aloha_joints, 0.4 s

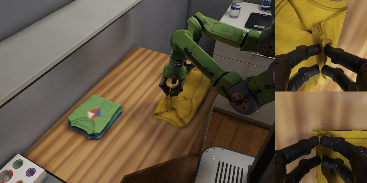R joints 5 -21 23 99 142 114 -35, 399 -225 36, 12 -2 -99, -98 12 -12, 0, tips 18 -9 145, 18 6 143, -18 7 144, -18 -8 144. L joints -31 -14 32 88 128 129 -5, 406 30 80, 10 5 -99, 97 20 11, 0, tips 18 9 144, 18 -7 143, -18 -8 144, -18 8 144. Torso joints 784. Base. Camera 209 790 802, 31 -67 -68, -92 -39 -4
[-0.539, -0.240, 0.561, 1.533, 2.234, 2.252, -0.089, 0.00, 0.018, 0.009, 0.144, 0.018, -0.007, 0.143, -0.018, -0.008, 0.144, -0.018, 0.008, 0.144, 0.080, -0.364, 0.395, 1.722, 2.478, 1.991, -0.612, 0.00, 0.018, -0.009, 0.145, 0.018, 0.006, 0.143, -0.018, 0.007, 0.144, -0.018, -0.008, 0.144, 0.784, 0.000, 0.000, 0.000]

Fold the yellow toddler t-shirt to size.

[-0.507, -0.138, 0.543, 1.442, 2.248, 2.236, -0.111, 0.00, 0.018, -0.018, 0.127, 0.018, 0.030, 0.116, -0.018, 0.030, 0.116, -0.018, -0.030, 0.117, 0.080, -0.308, 0.390, 1.667, 2.478, 1.990, -0.613, 0.00, 0.018, 0.020, 0.126, 0.018, -0.031, 0.116, -0.018, -0.030, 0.116, -0.018, 0.032, 0.115, 0.784, 0.000, 0.000, 0.000]
